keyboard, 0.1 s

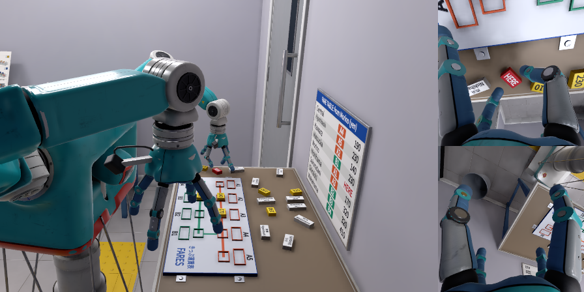R -61 317 517, 0 100 0, 32 0 95, 126, tips 0 -73 123, 72 0 123, 0 72 123, -72 0 123. L 11 566 1325, 1 100 -1, -78 0 -63, 38, tips 0 26 123, 92 0 112, 0 -26 123, -96 0 108. Base. Camera 1435, 1 35 94, 100 -3 0

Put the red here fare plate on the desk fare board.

L> d1 f1 w3 e1
